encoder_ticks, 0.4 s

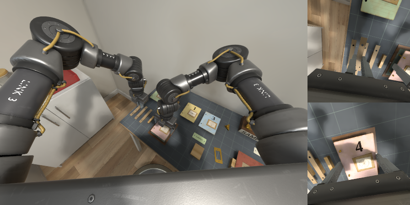R joints 91 9 -112 118 -70 -8 57, 390 -81 35, 0 0 -100, -65 -76 0, 99. L joints 104 1 -128 89 -52 15 -42, 533 60 67, 0 0 -100, -65 -76 0, 15. Torso joints 720. Base. Camera 126 -4 609, 62 -4 -79, -6 -100 0
3087,2152,778,3391,1248,1952,2702,99,3235,2057,589,3063,1456,2215,1573,15,720,0,0,2048

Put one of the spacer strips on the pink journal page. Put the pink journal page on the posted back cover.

3069,2150,769,3379,1253,1934,2692,96,3235,2056,589,3062,1456,2215,1572,12,720,0,0,2048
